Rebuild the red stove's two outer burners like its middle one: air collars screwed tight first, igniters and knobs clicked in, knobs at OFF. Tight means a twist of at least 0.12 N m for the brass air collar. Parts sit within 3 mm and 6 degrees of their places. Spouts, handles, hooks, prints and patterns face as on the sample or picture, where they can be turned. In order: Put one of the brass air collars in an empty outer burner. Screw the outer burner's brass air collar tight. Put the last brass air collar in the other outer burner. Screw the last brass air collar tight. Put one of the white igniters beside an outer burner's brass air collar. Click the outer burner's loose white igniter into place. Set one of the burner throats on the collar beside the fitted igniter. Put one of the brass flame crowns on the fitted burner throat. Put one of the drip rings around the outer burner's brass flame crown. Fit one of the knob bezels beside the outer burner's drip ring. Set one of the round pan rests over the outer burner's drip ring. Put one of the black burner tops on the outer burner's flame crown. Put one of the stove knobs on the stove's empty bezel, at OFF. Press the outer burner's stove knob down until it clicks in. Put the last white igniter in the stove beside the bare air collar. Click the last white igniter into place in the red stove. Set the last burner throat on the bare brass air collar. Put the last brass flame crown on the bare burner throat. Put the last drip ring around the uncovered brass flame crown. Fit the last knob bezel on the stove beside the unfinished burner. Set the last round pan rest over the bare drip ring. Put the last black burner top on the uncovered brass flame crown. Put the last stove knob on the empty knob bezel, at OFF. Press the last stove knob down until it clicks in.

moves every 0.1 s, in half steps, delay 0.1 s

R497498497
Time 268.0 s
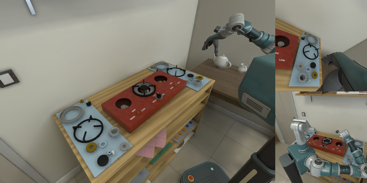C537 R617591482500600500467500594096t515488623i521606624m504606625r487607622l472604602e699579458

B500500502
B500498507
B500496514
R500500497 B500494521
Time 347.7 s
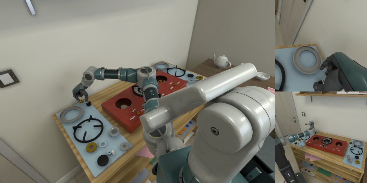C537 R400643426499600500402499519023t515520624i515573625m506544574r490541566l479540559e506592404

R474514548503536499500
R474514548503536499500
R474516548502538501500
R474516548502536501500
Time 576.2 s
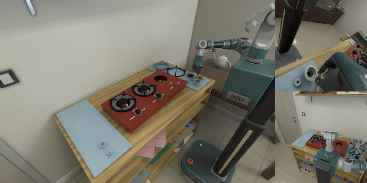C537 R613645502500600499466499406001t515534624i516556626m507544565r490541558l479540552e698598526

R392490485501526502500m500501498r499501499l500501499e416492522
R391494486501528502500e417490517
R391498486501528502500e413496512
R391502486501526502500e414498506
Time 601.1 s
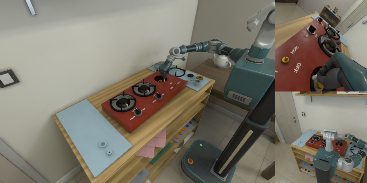C537 R547650496494600495424493435000t513541624i517551625m507545563r489543556l478542551e645600529

hold
Ri502486494
hold
hold
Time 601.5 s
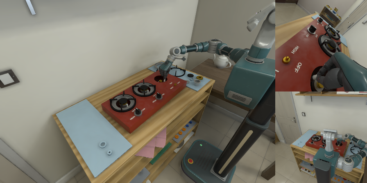C537 R547650496494600495424493435000t514541624i517550625m507545563r489543556l478542551e645601529

R502524499
R499500496504500492500t502506498i501492497m500500502r500499501l500499501
R496496495505500491500t502496500i500504500m500499506r500499504l501497503
R498496494507500492500t501489500i498514500m500497509r500498505l501498505
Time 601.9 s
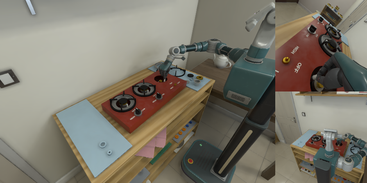C537 R547650496498600497424496435000t514540624i517550625m507545564r490543557l478541552e644600529

R502496493506498495500t500489500m500499508r500498508
R502498493505500496500t500492500i499512500m500500503l500500503
R501504494503500498500m500500502
R500512497i500502500m499500502r500500502l500500502
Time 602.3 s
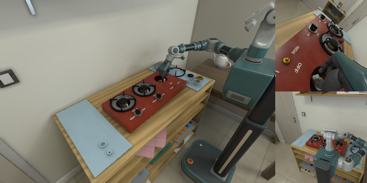C537 R547649496502600500424502435009t515529624i515564625m507543572r490540565l478540557e642597528

R500516497
R500514497l501500502
R500508497
R500504497
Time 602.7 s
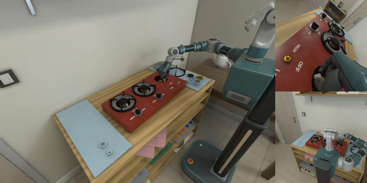C537 R547652496502600501425502434010t515529624i515565625m506543574r490540566l478540559e642598528

hold
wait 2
Rt500504500i500496500
hold
Rt500504500i500496500
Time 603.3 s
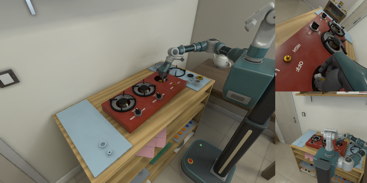C537 R547653496502600500425502434008t515531624i516564625m506543574r490540566l479540559e642599528

Rt500504500i500496500
Ri500496500
Rt500503500i501496500
Rt500499500i501495500
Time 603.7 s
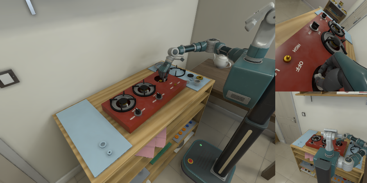C537 R547653496502600500425502434002t515534624i516559625m506543574r490540566l479540559e642599528

Rt500502499i500497499
Rt500507498i500494498m500500498r500500497l500500499
Rt501509497i501493497m501500497l500500497
Rt501509498r500500497l501500497
R500498497i501493498m500500497r500500497
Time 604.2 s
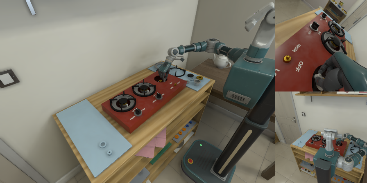C537 R547653496502600500425502434000t515535624i516558625m506543573r490540564l478540558e642599528

R500496497m500500497r500500497l501501498
Rm500500497l500500498
R499496496i501492497m500500497r500500497l500500498
Rm500500497l500500498
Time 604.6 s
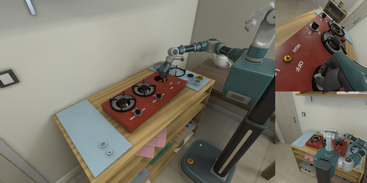C537 R547652496502600500425502434000t515536624i516558626m507543569r490540561l479540555e642599528

hold
Rm500500497r500501497l500501498
hold
hold
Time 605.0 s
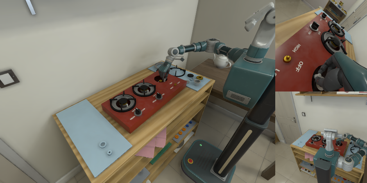C537 R547652496502600500425502434000t515536624i516558625m507544565r490540558l478541552e642599528

Rt500504499i500496499r500500501
Rt500501500i500501500m500500501l500499501
Rt500499500
R500498497t500499500i500502500l500500501
Rt500498500i500502500
Rt500497500i499503500
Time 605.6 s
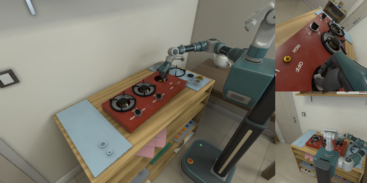C537 R547652496502600500425502434003t515533625i516559625m507544566r490541558l478540553e642598528

hold
Ri499502500m500500502r500500502l501499502
Ri500502500l501499504
Rm500498504r500501504l500500503
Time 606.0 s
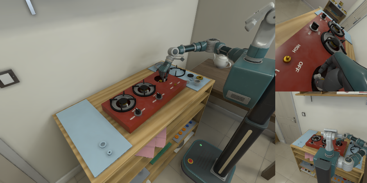C537 R547652496502600500425502434007t515531625i515562625m507544567r490541559l478540554e642598528

Rt500499500m500498504r500500504l500500503
Rm500499504r500500503
R500492497r500500502l500500502
R500482497r500500502
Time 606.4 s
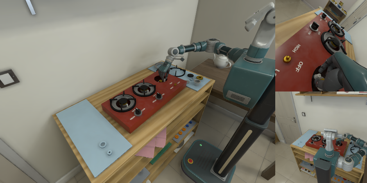C537 R547652496502600500425502434007t515530625i515564625m507542571r490541564l478540557e642599528

R506470498m499501502
R516462498
R539464498500498500500r500500501l501499501e536480510
R568476500500496500500m500501501e561486513
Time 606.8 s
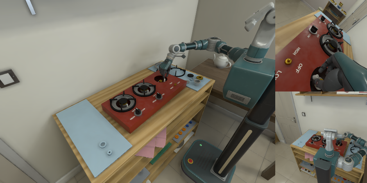C537 R550645496502600500425502434008t515530625i515564625m506543573r490541565l478540558e644596529

R591492500501494502500m500501501e583500516
R601502500500494503500e597508514
R603506499498492501500e596506506
R603514499499492498500e600506501
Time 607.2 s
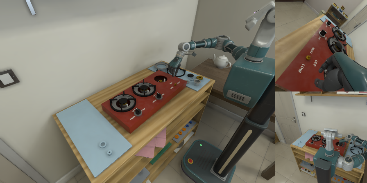C537 R570644497500600501427501431008t515530625i515564625m506543574r490541566l479539559e661595532

R601516500500492500500
R601518500500492500500
R603520499500492500500
R601522500500492500500
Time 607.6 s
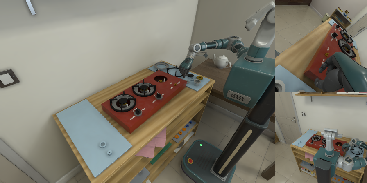C537 R592648497499600501432500427008t515530625i515564625m506543574r490541566l479539559e683596531

R597524501500494500500
R587526498499494498500
R567522498
R542518498500498500500
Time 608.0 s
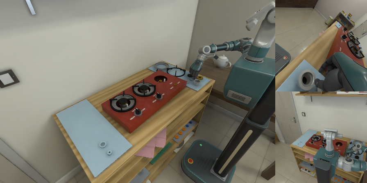C537 R613653497499600500435500424008t515530625i515564625m506543574r490541566l479539559e704598523

R519512498
R506506498
hold
hold
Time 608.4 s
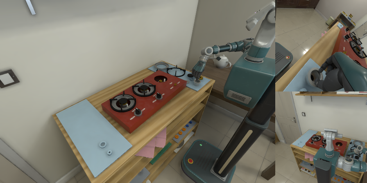C537 R616656497499600500436499423008t515530625i515564625m506543574r490541566l479539559e710598520

R500498497
Rt500499500i500502501m500500501
Rt500490502i500512503m500501512
Rt500475502i501526502m499513534
Rt500465499i504534498m497544547
Rt500468496i508529496m500557537
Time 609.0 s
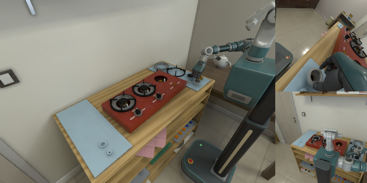C537 R617655497499600500436499423036t515514627i516583628m505548598r490541566l479539559e710598520

Rm501543516
Rm502525502
Rm501511499
Rm501507500
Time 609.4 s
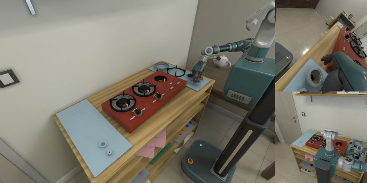C537 R616655497499600500436499423096t515489623i523605624m506602625r490541566l479539559e710598520

hold
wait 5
Rt500511502i500496501m500495500
Rt500516502i500491501m500489500
Rt500516501i500487501m500488500
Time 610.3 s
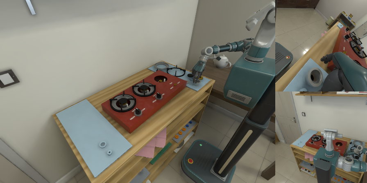C537 R616655497499600500436499423095t515493624i523603625m506604625r490541566l479539559e710598520

R500500497499500498500t500505500i500488500m500488500
Rt500501500i500499500m500499500
R501500494t500512500i500496500m500494500r500500499l500500499
Rt500503500i500499500m500498500r500499500l500500501
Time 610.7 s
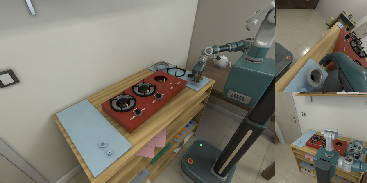C537 R617656497500600500436499423074t515503624i523592626m506593625r490541566l479539559e710598521

R500498497i500497500m500495500
Ri500498500r500500501l500500501
hold
hold
R499504496
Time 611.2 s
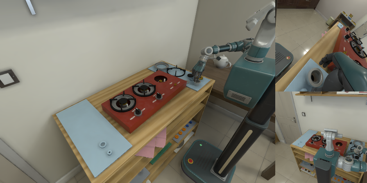C537 R617655497500600500436499423067t515506624i523588626m506588625r490540566l479539560e710598521

R499506496
R500508497
R500510497501500502500
R500510497
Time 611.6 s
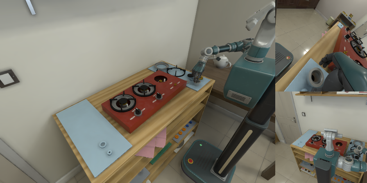C537 R617657497500600500436499423067t515506624i523588626m506588625r490540566l478539560e709598521

R500510497
R499510498
R499510498
R500508497
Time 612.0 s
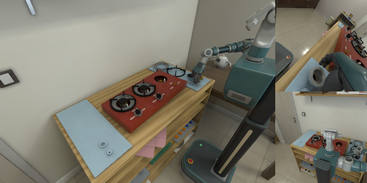C537 R617659497499600500436499423067t515506624i523588626m506588625r490540566l478539560e709599521

R499506496
R499504496
R500502497
hold
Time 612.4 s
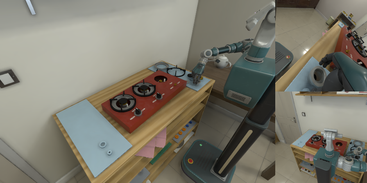C537 R616661497499600500436499423067t515506624i523588626m506588625r490540566l478539560e709599521

hold
Rt500503500i500499500m500497500
Rt500505500i500497500m500495500
Rm500495500
Rt500504500i500497500m500495500
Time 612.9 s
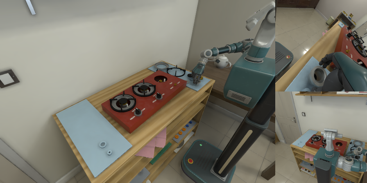C537 R616661497499600500436499423061t515509624i523586626m506585626r490540566l478539560e709599521

Rt500504500i500496500m500495500
Rt500504500m500495500
Rt500504500i501496500m500495500
Rt500499500i501496500m500499500
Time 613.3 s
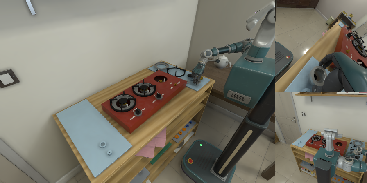C537 R616661497499600500436499423053t515513624i523582626m506580626r490540566l478539560e709599521

Ri500495500
Ri500495500
Rt500501500i500499500
Rt500507499i500498499m500497499r500500499l500500499
Rt501513499i499496499m500494499r500500497l501500497
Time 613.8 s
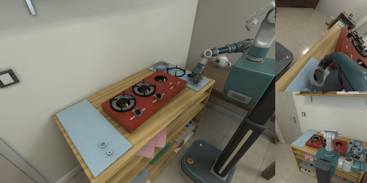C537 R616661497499600500436499423052t515511624i524578626m506579626r490540566l478539560e709599521

Rt501516498i499493499m500493498
R500496497r500500497
R500486497t501515498i499491499m500492498r500500497l501500497
R498474497
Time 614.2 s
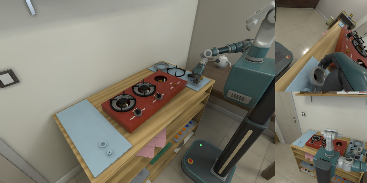C537 R617661497499600500436499423049t515514624i524578625m506578625r490540563l479539557e709599521

R493456498r500500497
R483440498500502500500r500500497l500500498
R457438500500504500500e463484521
R428446502500506500500r500501497l500500498
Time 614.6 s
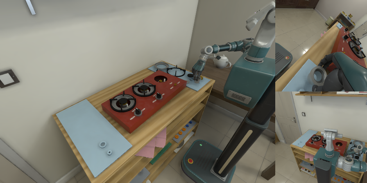C537 R615652497499600500435499424049t515514624i524578625m506577625r491540560l479539554e709598521

R408458506500506500500
R401470503500506500500
R397476504500508500500r499501499l500501499
R397482504500508500500
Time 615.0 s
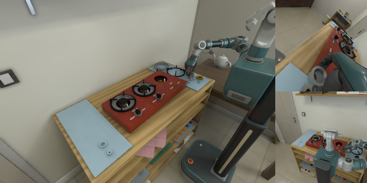C537 R596642499499600500432499427049t515514624i524578625m506577625r491541557l479539553e691595529

R397486504501508502500
R397490504501508502500t500515498r500501499l500501499e406490507
R397492504501508502500e404486501
R395494505501506502500
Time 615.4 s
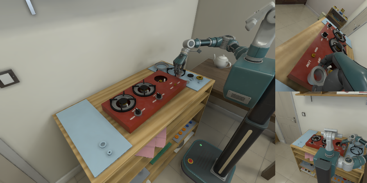C537 R574639500500600499428499431049t515514624i524578625m506577625r490542557l479540552e669594532

R398498506501506502500
R400502504501508502500
R412504505
R431510503501504502500
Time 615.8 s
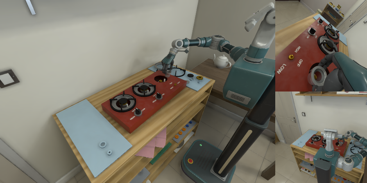C537 R551639502499600500424499435049t515514624i524578625m506577625r490542556l478541551e648593530

R460522501
R482532499e481510495
R496534498e493510498
R500528497e497514500
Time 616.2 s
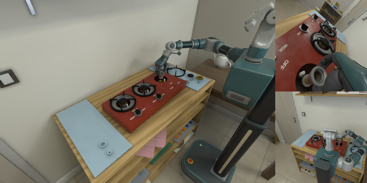C537 R540643503499600500423499436049t515514624i524578625m506577625r490542556l478541551e638595527

R502518499
hold
hold
hold
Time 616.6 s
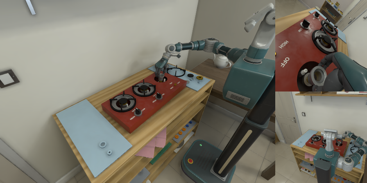C537 R540647503499600500423499436049t515514624i524578625m506577625r490542556l478541551e638597527

hold
R499500496
R501504494
R501506494
R500508497
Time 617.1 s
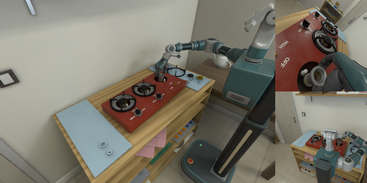C537 R540648503499600500423499436049t515514624i524578625m506577625r490542556l478541551e638597527

R500508497
R500510497
R499510496
R499508496
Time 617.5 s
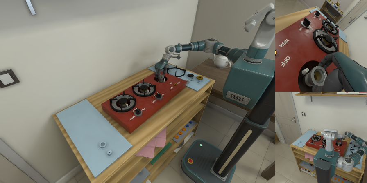C537 R540650503499600500423499436049t515514624i524578625m506577625r490542556l478541551e638598527

R500508497
R500510497
R500510497
R500508497
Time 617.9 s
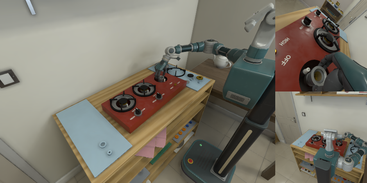C537 R540653503499600500423499436049t515514624i524578625m506577625r490542556l478541551e638600527

R500508497t502515498r500501499l500501500
R500506497
R500504497
hold
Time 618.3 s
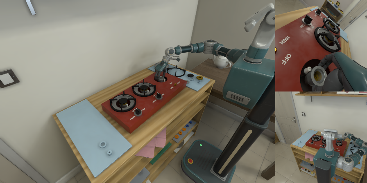C537 R540654503499600500423499436049t515514624i524578625m506577625r490543556l478542551e638601527

hold
Rt501511499i500494499m500494499
Rt500504500i500498500m500498500
Rt500499500i500501500m500501500
Rt500499500i500501500m500501500
Rt500498500i500502500m500502500
Rt500498500i500502500m500502500
Rt500495500i500506500m500506500r500499501l500499501
R500500497i500506500m500507500r500499502l500500503
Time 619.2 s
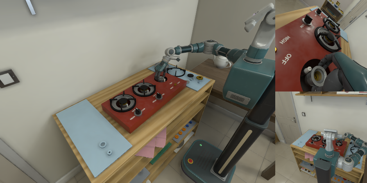C537 R540654503499600500423499436055t515511624i524581625m506580625r490543556l478542551e638601527

Rr500499505l500499504
Rr500499504l501497504
R500496497r500499507l501498505
R500486497l500500503
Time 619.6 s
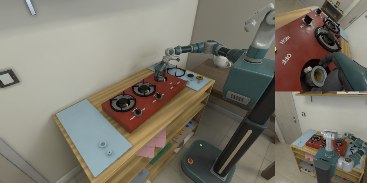C537 R540655503499600500423499436064t515507624i524586625m506586625r490541560l478540555e638601527

R503474498r500499505l500500503
R512460499r500500502
R527452502e523474510
R555460508e549474515
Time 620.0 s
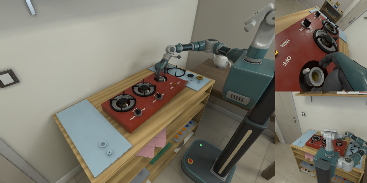C537 R542648503499600500423499436064t515507624i524586625m506587625r490540566l478539559e639599527

R582474515500498500500
R599488517
R605496518500498497500
R605506517500498497500
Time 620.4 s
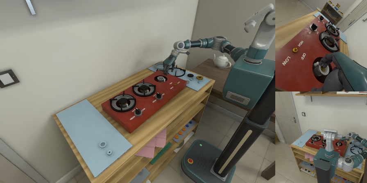C537 R560643507498600500424499435064t515507624i524586625m506587625r490540566l478539559e655595531

R602510517e601506500
R603514519499498498500e599504494
R603516519e601504487
R603520516499498498500
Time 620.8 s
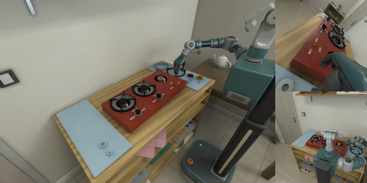C537 R583646511499600500424499434064t515507624i524586625m506587625r490540566l478539559e678596531

R602520517
R602522517502498499500
R602526517502498499500
R600528518
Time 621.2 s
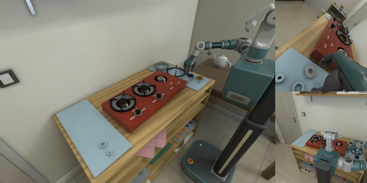C537 R606651516499600501425500434064t515507624i524586625m506587625r490540566l478539559e700598526

R598530518499498498500
R591532516
R578532513
R552528508
